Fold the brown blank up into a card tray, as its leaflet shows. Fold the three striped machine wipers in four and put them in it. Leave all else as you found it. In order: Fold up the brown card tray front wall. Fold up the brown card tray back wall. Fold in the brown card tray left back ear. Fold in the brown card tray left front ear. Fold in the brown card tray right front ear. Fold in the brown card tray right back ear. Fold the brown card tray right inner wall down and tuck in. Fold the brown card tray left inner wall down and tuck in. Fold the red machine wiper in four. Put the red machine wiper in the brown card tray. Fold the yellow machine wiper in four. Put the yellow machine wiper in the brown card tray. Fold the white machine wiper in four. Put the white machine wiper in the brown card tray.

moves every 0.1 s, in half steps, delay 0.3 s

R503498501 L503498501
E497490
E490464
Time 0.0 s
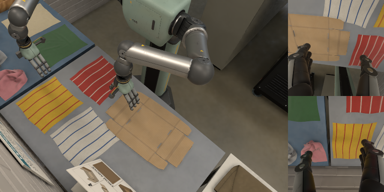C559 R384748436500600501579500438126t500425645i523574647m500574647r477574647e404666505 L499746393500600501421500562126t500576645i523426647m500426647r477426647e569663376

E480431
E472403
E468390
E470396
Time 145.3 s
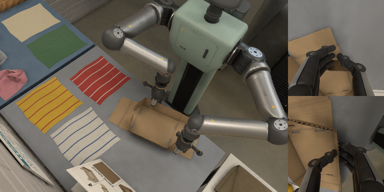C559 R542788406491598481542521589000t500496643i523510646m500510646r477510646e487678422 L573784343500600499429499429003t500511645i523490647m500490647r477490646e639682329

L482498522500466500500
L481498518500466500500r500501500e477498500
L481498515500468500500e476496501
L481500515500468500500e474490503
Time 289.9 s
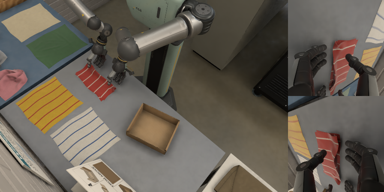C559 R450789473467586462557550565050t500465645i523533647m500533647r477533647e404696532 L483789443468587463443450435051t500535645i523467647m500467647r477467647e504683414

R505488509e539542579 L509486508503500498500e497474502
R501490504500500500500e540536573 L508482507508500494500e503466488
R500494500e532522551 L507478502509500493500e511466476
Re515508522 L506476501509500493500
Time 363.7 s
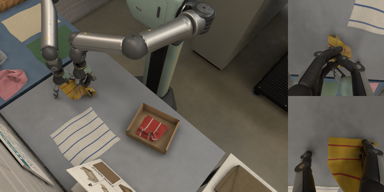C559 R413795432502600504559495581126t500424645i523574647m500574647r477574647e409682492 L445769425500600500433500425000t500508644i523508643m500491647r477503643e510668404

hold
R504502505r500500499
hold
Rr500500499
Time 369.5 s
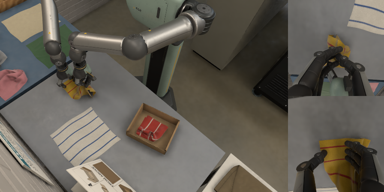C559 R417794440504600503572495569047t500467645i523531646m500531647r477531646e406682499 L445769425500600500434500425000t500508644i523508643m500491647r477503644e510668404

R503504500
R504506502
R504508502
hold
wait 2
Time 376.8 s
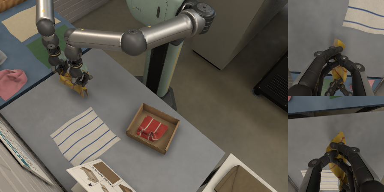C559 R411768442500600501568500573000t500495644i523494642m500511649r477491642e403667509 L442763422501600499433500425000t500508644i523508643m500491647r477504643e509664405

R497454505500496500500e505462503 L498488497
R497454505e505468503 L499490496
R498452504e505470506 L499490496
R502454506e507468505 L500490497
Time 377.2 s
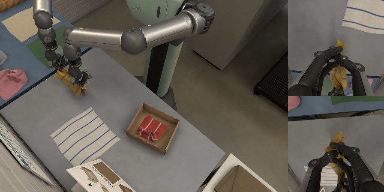C559 R409758444500600500567500574000t500495644i523494642m500511649r477491642e403659511 L441761422501600500433500425000t500508644i523508643m500491647r477504643e509663406

R502456506e508464504 L500490497
R502458506e507472502 L500490497
R504458505e505478506 L499490496
R505460506e505482506 L500492497
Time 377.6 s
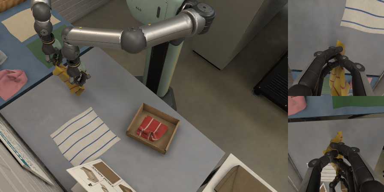C559 R408748445500600500566500575000t500495644i523494642m500511649r477491642e404652514 L440759421501600500433500425000t500508644i523508643m500491647r477504643e509662407

R505464506e508474504 L500492497
R505468506e510470503 L502492499
R505480503e508480497
L504498499
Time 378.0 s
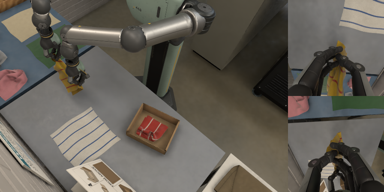C559 R408740446500600500566500575000t500495644i523494642m500511649r477492642e405646516 L439757420500600500433500425000t500508644i523508643m500491648r477504643e508661407

hold
hold
hold
hold
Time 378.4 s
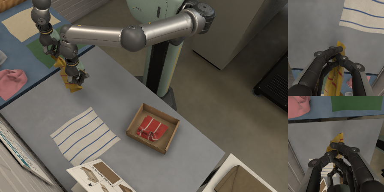C559 R409736446500600500566500575000t500495644i523494642m500511649r477491642e407642516 L439757420500600500433500425000t500508644i523508643m500490648r477503643e508661407

hold
hold
hold
hold
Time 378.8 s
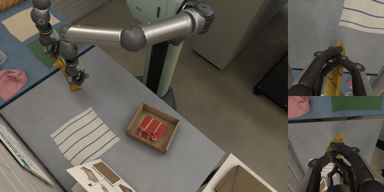C559 R409736446500600500566500575000t500495644i523494642m500511649r477491642e407642516 L439757420500600500433500425000t500508644i523508643m500490648r477503643e508661407

hold
hold
hold
hold
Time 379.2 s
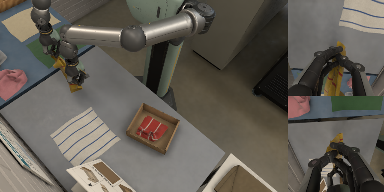C559 R409736446500600500566500575000t500495644i523494642m500511649r477491642e407642516 L439757420500600500433500425000t500508644i523508643m500490648r477503643e508661407

R501502504496500498500 L506494501
R501508507492500493500 L507486499501500502500
R500510510490500490500 L508482501
R499512508490500490500 L508480501e503482500
R502514506489500489500 L508480501e501478504
R502516506487500487500 L510478500e501480504
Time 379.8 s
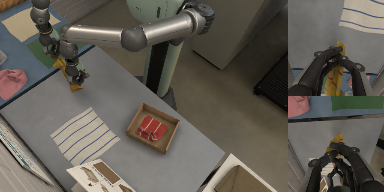C559 R409737447503600498566500575000t500495644i523494642m500512649r477491642e406643519 L439755419500600500433500425000t500508644i523508643m500490648r477503644e509660407

R504516505486500486500 L510476500e502482503
R505518503485500484500 L510474500
R507518502485500484500 L510472500
R510520500485500484500 L511474501
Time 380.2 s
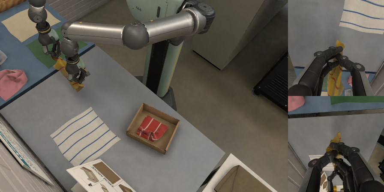C559 R408740448511599489567501575000t500495644i523494642m500512649r477491642e404648527 L440751419500600500433500425000t500507644i523508643m500490648r477503644e510655406

R513520497484500482500 L511472501e504476505
R513520497484500482500 L510470500e503470508
R514520499484500482500 L510470500e505472506
R516520498482500481500 L510470500
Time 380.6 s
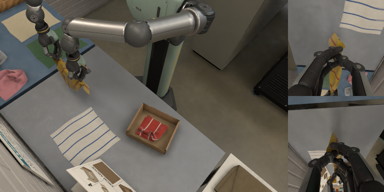C559 R410745448523595479567501575000t500495644i523494642m500512649r477491642e403655535 L442746419500600500433500425000t500507644i523508643m500490648r477504643e512652405

R518520494482498481500 L511470501
R520520490482500481500 L513470500
R523518487482500481500 L512468499
R526516487482500481500 L511468501e506476508
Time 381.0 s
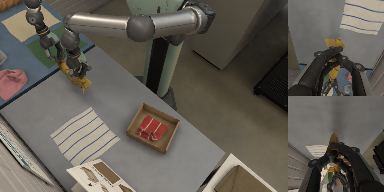C559 R412749447536587467567500575000t500495644i523494642m500512649r477491642e402661541 L443740419500600500433500425000t500507644i523508643m500490648r477504643e514645405

R527514486482500481500 L511470501e507468512
R529514485482500481500 L513470500
R532512482482500481500 L511470501
R534510481482500481500 L510470500
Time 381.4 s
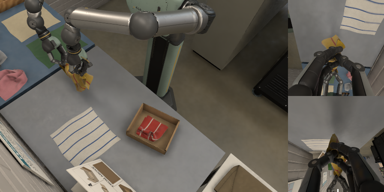C559 R416753445547578458566500575000t500495644i523494642m500512649r477491642e402667544 L445734419500600500433500425000t500507644i523508643m500490648r477504643e517640405

R534508478484500482500 L512470499
R534506478485500484500 L510472500
R534502478485502484500 L510474500e505482509
R534500478485502484500 L511474501e506478511
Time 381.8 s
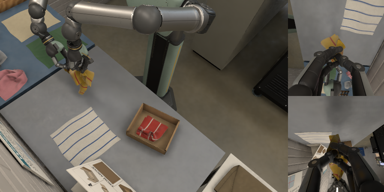C559 R423757440558563448566500575000t500495643i523494642m500512649r477491642e402673544 L447727419500600500433500425000t500507644i523508643m500490648r477504643e519635405

R534498481486500486500 L510476503e506478511
R532498480486500486500 L508478501e504480512
R529496479487500487500 L510480500
R529496482489500489500 L510480500
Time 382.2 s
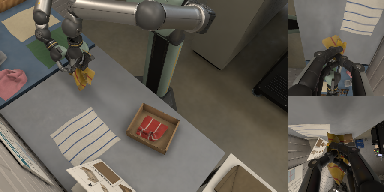C559 R430757435565549442566500575000t500495643i523494642m500512649r477491642e402678542 L448722419500600500433500425000t500507644i523508643m500490648r477504643e521631406

R526494482490500490500 L507480499
R524494486493500491500 L507484499
R515494493495502494500 L506490501
hold
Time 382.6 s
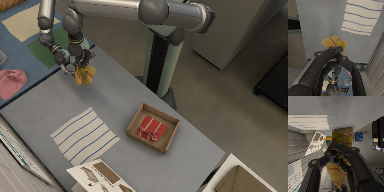C559 R436757431570537438566501575000t500495643i523494642m500512649r477491642e402683540 L450718419500600500433500425000t500507644i523508643m500490648r477504643e523627407

hold
hold
hold
hold
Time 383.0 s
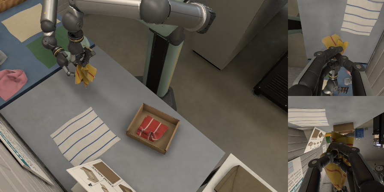C559 R440756429571531437567500575000t500495643i523494642m500512649r477491642e403686539 L450715419500600500433500425000t500507644i523508643m500490648r477504643e524626408

hold
Rt500512493i500502501m500485494r500503501
Rt500496499i500517504m500500498r500519505
Rt500472502i500534505m500521499r500537506
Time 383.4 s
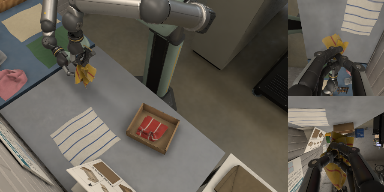C559 R439756429571531437567500575000t500495643i523494642m500512649r477491642e403686539 L450715419500600500433500425000t500507644i523508643m500490648r477504643e524626408

Rt500464502i500545503m500528498r500547503
Rt500466502m500527499r500536501
Rt500477500i500521499m500518499
Rm500508499r500510499
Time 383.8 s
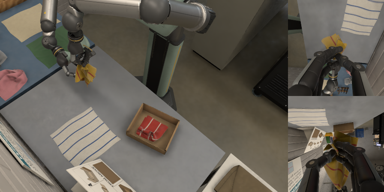C559 R439756429571531437567500575006t500491643i523508646m500514648r477506646e403686539 L450715419500600500433500425000t500507644i523508643m500490648r477504643e524626408

hold
hold
hold
hold
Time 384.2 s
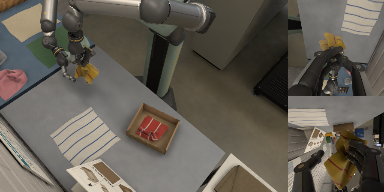C559 R439756429571531437567500575067t500457645i523542647m500542647r477541647e403686539 L450715419500600500433500425000t500507644i523508643m500490648r477504643e524626408

hold
hold
hold
hold
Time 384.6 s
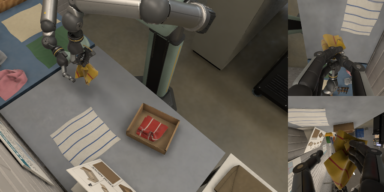C559 R439756429571531437567500575069t500456645i523543646m500543646r477543647e403686539 L450715419500600500433500425000t500507644i523508643m500490648r477504643e524626408

hold
R490500510
R479500522e499490506
R470498529
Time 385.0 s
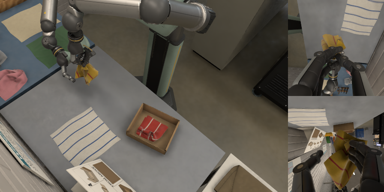C559 R439756429571531437567500575069t500456645i523543646m500543646r477543647e403686539 L450715419500600500433500425000t500507644i523508643m500490648r477504643e524626408

R468496530
R471498531
R474498525
R487498516500498500500
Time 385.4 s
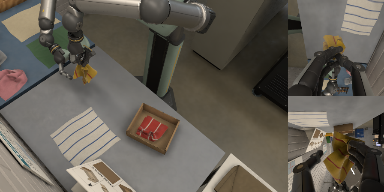C559 R434756433571531437567500574069t500456645i523543646m500543646r477543647e403684541 L450715419500600500433500425000t500507644i523508643m500490648r477504643e524626408

hold
hold
hold
hold
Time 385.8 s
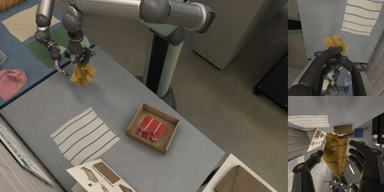C559 R429756438571531437566500575069t500456645i523543646m500543646r477543647e403683545 L450715419500600500433500425000t500507644i523508643m500490648r477504643e524626408

R503498500
hold
hold
hold
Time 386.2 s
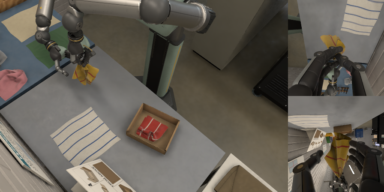C559 R429756438571531437566500575069t500456645i523543646m500543646r477543647e403683545 L450715419500600500433500425000t500507644i523508643m500490648r477504643e524626408

hold
hold
hold
hold
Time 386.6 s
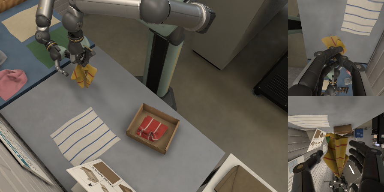C559 R429756438571531437566500575069t500456645i523543646m500543646r477543647e403683545 L450715419500600500433500425000t500507644i523508643m500490648r477504643e524626408

hold
hold
hold
hold
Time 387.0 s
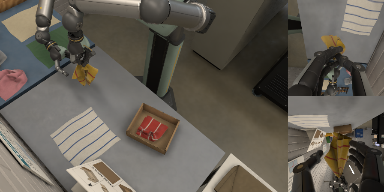C559 R429756438571531437566500575069t500456645i523543646m500543646r477543647e403683545 L450715419500600500433500425000t500507644i523508643m500490648r477504643e524626408

hold
hold
hold
hold
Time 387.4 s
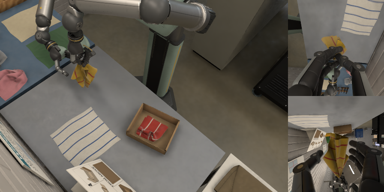C559 R429756438571531437566500575069t500456645i523543646m500543646r477543647e403683545 L450715419500600500433500425000t500507644i523508643m500490648r477504643e524626408

hold
hold
hold
hold
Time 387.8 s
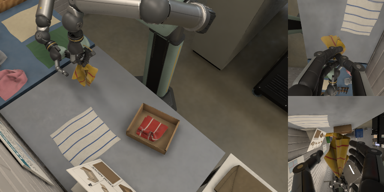C559 R429756438571531437566500575069t500456645i523543646m500543646r477543647e403683545 L450715419500600500433500425000t500507644i523508643m500490648r477504643e524626408

hold
hold
hold
hold
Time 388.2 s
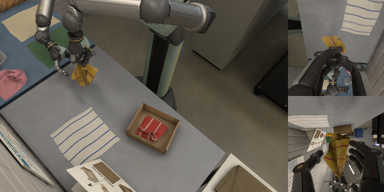C559 R429756438571531437566500575069t500456645i523543646m500543646r477543647e403683545 L450715419500600500433500425000t500507644i523508643m500490648r477504643e524626408

hold
hold
hold
hold
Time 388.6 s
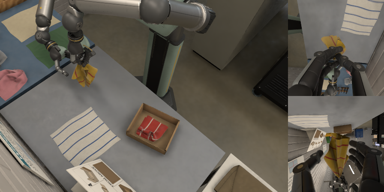C559 R429756438571531437566500575069t500456645i523543646m500543646r477543647e403683545 L450715419500600500433500425000t500507644i523508643m500490648r477504643e524626408

hold
hold
hold
hold
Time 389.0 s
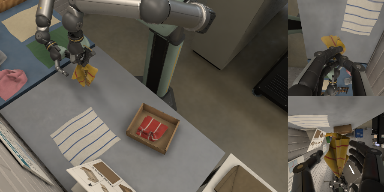C559 R429756438571531437566500575069t500456645i523543646m500543646r477543647e403683545 L450715419500600500433500425000t500507644i523508643m500490648r477504643e524626408

Rt500503500i500497500m500497500r500497500 L503498500500502500500
Rt500505500i500495500m500495500r500493500 L504498499500506500500
Ri500495500m500495500r500495500 L504498499500510500500
R503498500499500498500t500505500i500495500m500495500r500495500 L504496499500512500500
R504498499t500505500i500495500m500495500r500495500 L506496501500512500500
R506500501497500500500t500505500i500495500m500495500r500495500 L504496502498516501500
R506498501496500498500t500502499i500499500m500499500r500499500 L504494499498518501500
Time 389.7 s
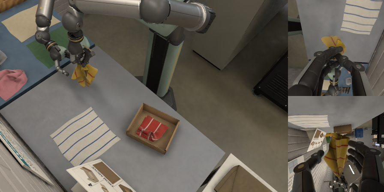C559 R429756438571531437566500575063t500459645i523539646m500539646r477538647e403683545 L450715419500600500430500428000t500507644i523508643m500490648r477504643e524626408

Rt500509499i500496500m500496500r500496500 L504494499500520500500
R503498500498500497500t500501500i500499500m500499500r500499500 L504494499500520500500
R506500501t500507499i500496500m500496500r500496500 L504496499500522500500
R506500501498500497500t500498500i500499500m500500501r500501500 L504496499500524500500
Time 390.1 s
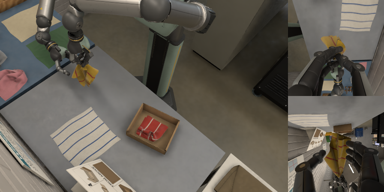C559 R430756438572529436566501575053t500463645i523534646m500534646r477534647e403684544 L450715419500600499423500437000t500507644i523508643m500490648r477504643e524624408

R504498499i500501500m500501500r500501500 L504494499500526500500
R504500499498500497500i500501500m500501500r500501500 L504494499501526502500
R506500501498500497500 L506494498501528502500
R506500501498500497500 L506494498500528500500
